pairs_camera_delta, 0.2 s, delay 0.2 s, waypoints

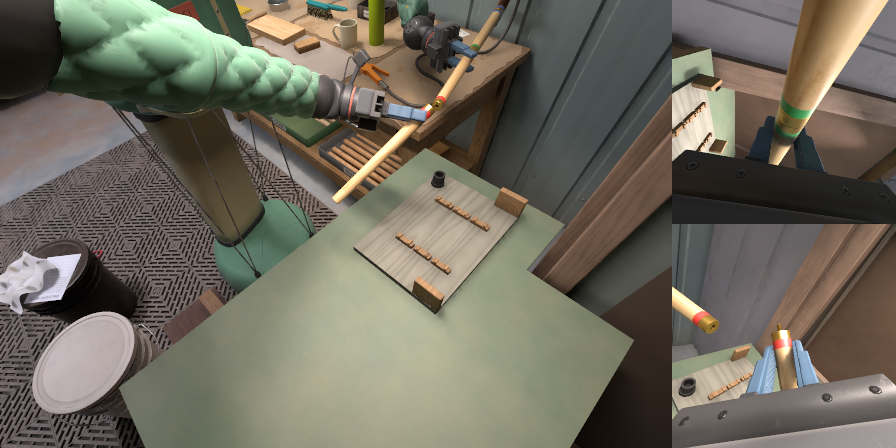R 163 -211 656, 97 22 -7, -11 18 -98, 23. L 339 -414 846, 48 67 -57, -9 -61 -79, 25. Camera 752, -9 -60 -80

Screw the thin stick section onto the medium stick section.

R: position x=+10 y=+9 z=+31 rotation rx=-19.9 ry=-20.5 rz=-6.7 grip=-23 | L: position x=+0 y=+0 z=+0 rotation rx=+0.9 ry=-0.2 rz=-0.3 grip=-25
